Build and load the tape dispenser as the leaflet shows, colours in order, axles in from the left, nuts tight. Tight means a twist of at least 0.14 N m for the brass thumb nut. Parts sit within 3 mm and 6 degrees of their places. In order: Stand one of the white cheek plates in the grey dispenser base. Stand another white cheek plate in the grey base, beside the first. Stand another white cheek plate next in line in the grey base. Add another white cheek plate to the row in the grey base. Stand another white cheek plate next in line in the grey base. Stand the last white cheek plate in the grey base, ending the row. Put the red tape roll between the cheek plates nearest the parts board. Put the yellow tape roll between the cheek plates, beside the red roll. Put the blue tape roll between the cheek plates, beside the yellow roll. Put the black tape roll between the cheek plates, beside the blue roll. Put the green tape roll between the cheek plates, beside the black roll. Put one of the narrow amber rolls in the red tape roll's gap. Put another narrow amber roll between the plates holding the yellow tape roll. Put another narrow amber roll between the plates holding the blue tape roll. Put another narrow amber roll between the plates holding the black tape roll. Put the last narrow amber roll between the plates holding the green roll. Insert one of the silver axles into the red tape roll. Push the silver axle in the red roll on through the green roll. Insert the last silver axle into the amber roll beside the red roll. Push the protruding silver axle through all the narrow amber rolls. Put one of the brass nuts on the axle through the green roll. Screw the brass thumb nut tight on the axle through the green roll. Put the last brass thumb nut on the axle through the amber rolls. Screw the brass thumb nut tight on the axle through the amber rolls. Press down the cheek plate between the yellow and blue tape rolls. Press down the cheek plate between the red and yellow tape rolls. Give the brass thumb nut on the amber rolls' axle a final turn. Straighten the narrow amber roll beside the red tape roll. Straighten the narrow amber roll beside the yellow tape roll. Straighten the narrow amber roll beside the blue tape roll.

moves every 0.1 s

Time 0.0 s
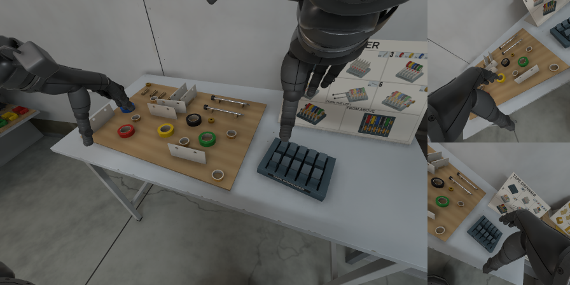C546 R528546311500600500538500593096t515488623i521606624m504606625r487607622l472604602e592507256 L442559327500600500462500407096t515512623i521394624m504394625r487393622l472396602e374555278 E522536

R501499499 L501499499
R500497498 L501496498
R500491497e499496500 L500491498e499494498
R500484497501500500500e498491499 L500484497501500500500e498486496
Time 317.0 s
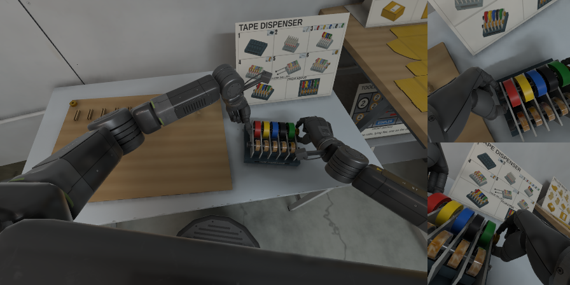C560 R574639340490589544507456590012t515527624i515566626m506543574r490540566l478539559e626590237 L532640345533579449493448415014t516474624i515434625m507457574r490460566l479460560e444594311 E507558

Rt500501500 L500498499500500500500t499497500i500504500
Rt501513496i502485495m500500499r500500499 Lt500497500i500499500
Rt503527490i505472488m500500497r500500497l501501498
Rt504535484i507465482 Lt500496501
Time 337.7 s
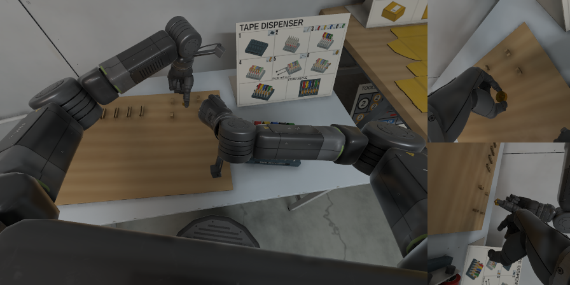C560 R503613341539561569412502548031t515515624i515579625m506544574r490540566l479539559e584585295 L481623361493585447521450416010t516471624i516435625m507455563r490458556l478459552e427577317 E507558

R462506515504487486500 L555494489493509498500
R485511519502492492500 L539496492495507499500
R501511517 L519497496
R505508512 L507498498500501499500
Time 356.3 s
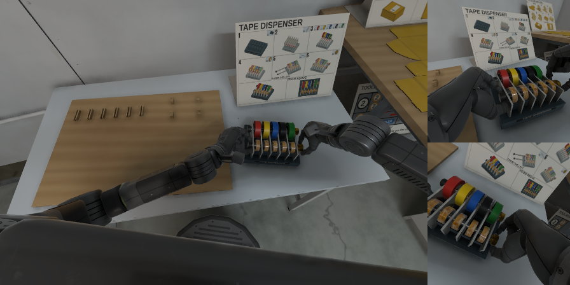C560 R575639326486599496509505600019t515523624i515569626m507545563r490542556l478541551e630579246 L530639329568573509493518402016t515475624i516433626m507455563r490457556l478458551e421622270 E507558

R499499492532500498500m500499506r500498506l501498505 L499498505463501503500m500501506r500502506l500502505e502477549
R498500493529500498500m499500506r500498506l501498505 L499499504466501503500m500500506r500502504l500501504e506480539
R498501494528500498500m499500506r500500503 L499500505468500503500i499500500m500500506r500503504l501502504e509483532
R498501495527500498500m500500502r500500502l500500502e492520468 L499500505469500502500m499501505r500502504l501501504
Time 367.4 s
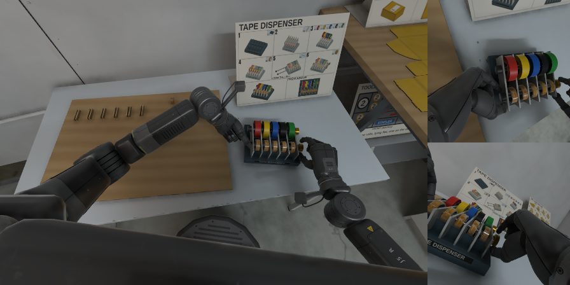C560 R574639324491570571506429570018t515524624i515570625m506543574r490540566l479540559e609606203 L530639330563552443494429429014t516474624i515432626m506457574r490459565l479461559e431609297 E507558

R501502499l500499501 Lr500501501
Lr500501501
L499500501
Rt500502500 Lt500499500i500503499
R500500501t501506500i500496500 L499500500t499496500i500506500
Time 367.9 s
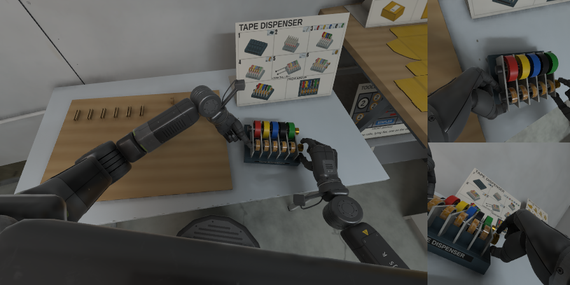C560 R574639323492569572506428569017t515525625i515570625m506543574r490540566l478539560e604609200 L530639330563552442494428431013t516474624i515433625m506457574r490460566l479461559e432609297 E507558

R500501502500500501500 L500500500501501501500
R500501503t500505500i499496500 L500500500t500496500i500505500
Rt500500499i499500500 L500500500t500501500i500503499
R499498502496500500500t500505499i500495499m500500499r500500499l501500499 L499500499505500499500t501495499i501507498
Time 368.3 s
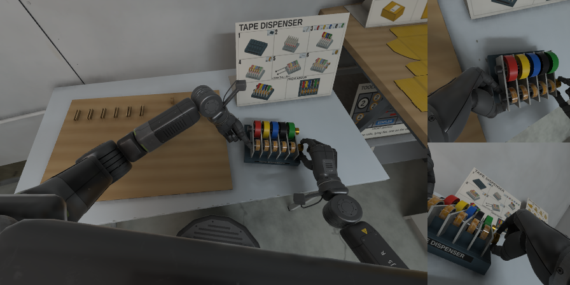C560 R574640324492569572507428570012t515528624i515568625m506543574r490540566l478539560e604610201 L530640330562553442494429430010t515472624i515438626m506457574r490460566l479461559e433608297 E507558

R499497502490500501500t501510497i502490497m500500497r500500497l501501498 L499499498511500499500t501489497i502511497m500500497r500500497l500499498
R499496504483500501500t501514496i502486496l501500497e552461540 L499498498519500498500t501485496i502514496l501500497
R499497504477500502500t501515496i502488497m500500497r500500497l501500497e551455549 L499498497525500498500m500500497r500500497l501500497
R500497504474500501500m500500497r500500497l501500497e540457550 L499498497529500498500t501485496m500500497r500500497l501500497
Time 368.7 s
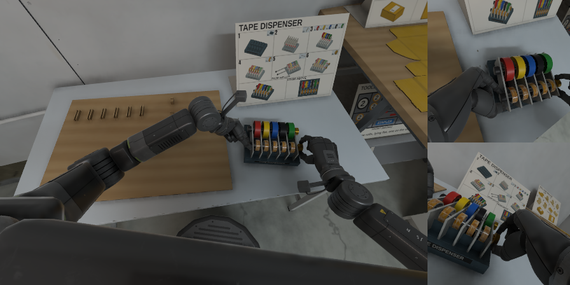C560 R574640325490585552508449585010t515529624i516565625m506543571r490540563l479539556e621597215 L530640329563566460493453412008t516471624i515439625m506457571r490460563l479461556e428610294 E507558

R501498505472500501500m500500497r500500497 L499499496531500497500m500500497r500500497
R500497505471500502500m500500497r500500497l500500498 L499499496532500497500t500486496m500500497r500500497l500500498
R500497506470500503500m500500497r500501497l500500498 L499500495533500497500m500500497r500500497l500500498
R500499507468499503500 L499501495536500497500
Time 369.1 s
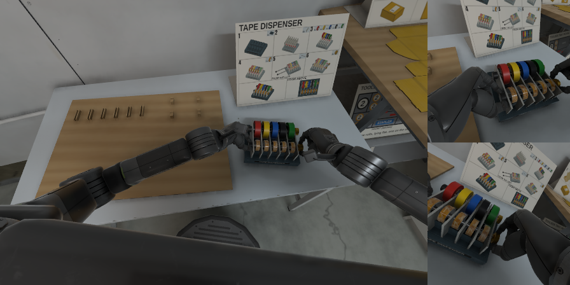C560 R575640325487598514509487599010t515529624i516565625m506543567r490540559l479539553e629585233 L530639329566575493491498400007t516470624i515439626m506456567r491460559l479461553e423616284 E507558

R500499508466499503500m500500497r500501498l500501498 L498501495539499497500t500486496i502514495m500500497r500499498l500499498
R499499507467499502500 L498502496537499497500
R499499506472500502500m500501497r500501498 L499502497532500497500
R499500506475500502500 L499502497529500497500m500499498r499499499l500499499
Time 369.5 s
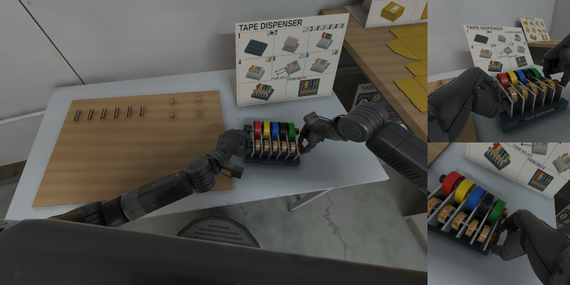C560 R575640326483594471508531595010t516529624i516565625m506544564r490541557l479540552e626586249 L530639328569566529492546412007t516470624i515439625m506456564r491459557l479460552e422624264 E507558

R498501506478500502500r500501499l500501499 L499502497526499497500
R498500505482500501500 L498503497521499498500e524512448
R498500504488500501500 L498503498514500499500t500486496r500499499l500499499
Rm500501500r499501499l500501500 L499502500507500500500
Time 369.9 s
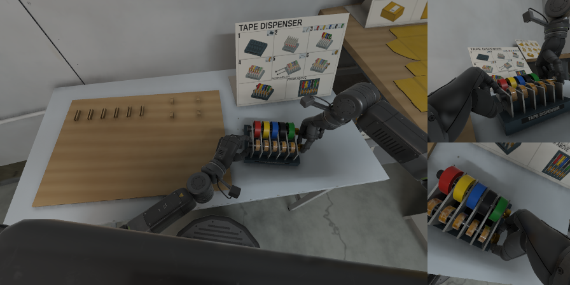C560 R574640326481585450507552585011t515529624i516565625m506544563r490542557l478541551e621587260 L530639328571555545494568427008t516470624i515439626m506455563r490458556l478459551e430629244 E507558

R499499502498500500500
hold
L499501501
R499500501
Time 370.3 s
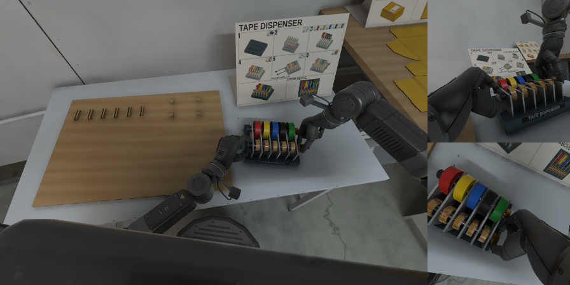C560 R574639326482584449507553585011t515529624i516565625m506545563r490543556l478542551e620587261 L530640328571554546494569428008t516470624i515438626m507455563r490458556l478458550e431629242 E507558

hold
Rt501508498i501493498 Lt500493498i502508498
R499498502t500501500i500499500 L498500501t500499500i500501500
R499498502503500500500t500499500i500501500 L498499501497500500500t500501500i500499500
R499497501508500499500t500499500i500502500 L498498502491500500500t500502500i500499500
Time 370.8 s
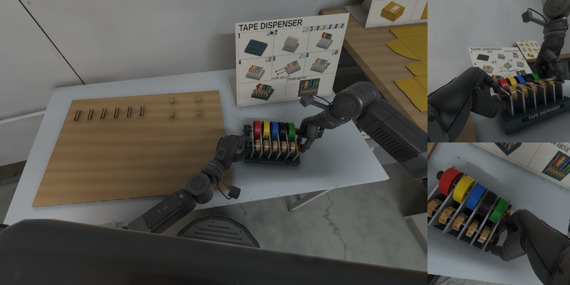C560 R574639326482586452507550586014t515527625i516566625m506545563r490543556l478542551e620587261 L529639328571556544494566426010t516471624i515436626m506455563r490458556l478458550e430629243 E507558

R500498498514500499500t500499500i500503500 L499497504484500501500t500502500i500499499
R499498496520500498500t500499500i500503500 L499497504477500502500t500503500i500498500e476487556
R499498495523500498500t500499499i500501500 L500498504472500503500t500503500i500497500e481484558
R499498494527500498500t500499499 L500499504468500503500t500503500e489482555
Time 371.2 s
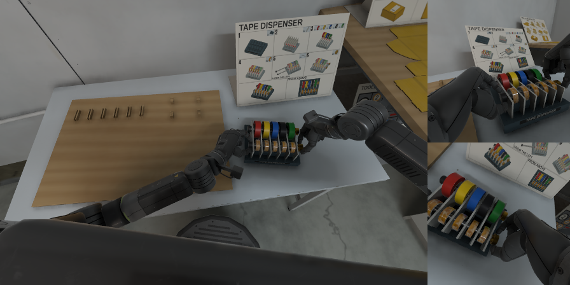C560 R574639326484596479508523597016t515526624i516569625m506545563r490543556l478542551e626586250 L530639329569569523493538408015t516475624i515434626m506455563r490458556l478458550e422625262 E507558

R499499494531500498500t500498500m500500501r500500501l500500501 L500499504464501503500t500501500i500497500m500501504r500500503l500501503e496479553
R499499492533500497500m500499503r500499502 L500499505461501503500t500499500m500502507r500501504e501478551
R498499493532500498500 L500499504463501503500m500502507r500502508l501502506e505479544
R497500494530500498500i500501500m500499505r500500502l501498503 L500499504465500503500m500502504l500501503
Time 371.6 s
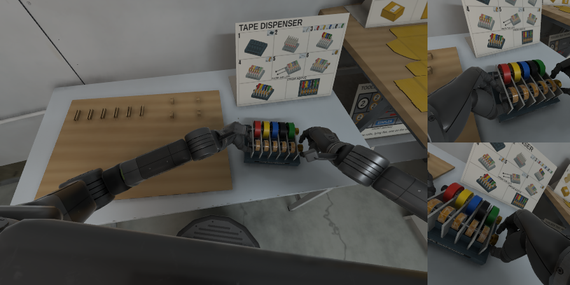C560 R574639325488596524508477597018t515524624i516568625m506544566r490542558l478542552e630584233 L530640329566574485492487401015t516474624i515431626m507458570r490460562l478460555e422616283 E507558

R497501495528500498500m500500506r501497504l501498505 L500500505467500502500t499500500m500500502
R497502495528500498500m500500506r500499506l501499504e480531455 L499500505467500502500i499501500m500500502r500500502l500500502
R497502496529500498500m500500502l500500503e461547444 L499501504468500502500r500500502
R500504495526501498500m500500502r500501503e443555438 L500500504470500502500m500500502
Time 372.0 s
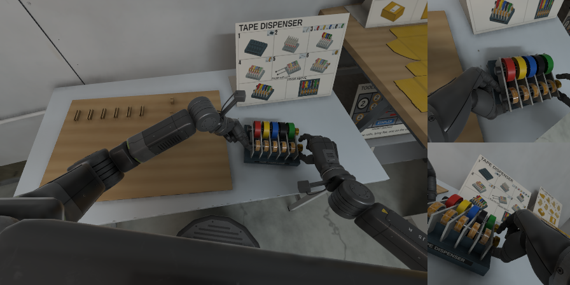C560 R573638324490579560506440580018t515523625i516570625m506544571r490540564l478540557e622596215 L530640330563561453494443418014t515474624i515432626m507458572r490460566l478460558e428611293 E507558

R502505495521501498500i499500500m500500502r500500502l500500502 L500500503476500502500m500499502l500500502
R503505496513501498500r500500502 L500500501484501501500
R502504498506501499500
Rm500500501r500500501l501499501 L499500501498500500500m500499501l501501501
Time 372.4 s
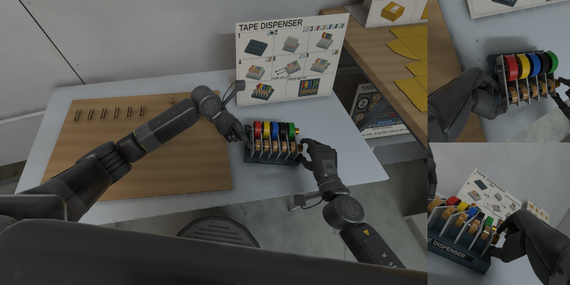C560 R574639323491569572505428570018t515524625i515570625m506544573r490541566l478540559e602610199 L530639330562552441494428430015t515474624i515432626m507457573r490460566l478460559e433609297 E507558

hold
hold
hold
R499500501500501500500t500502500i500499500 L500500500t500499500i500504499
R499501502501501499500t500506500i500496500 L500501499t500495500i501507500
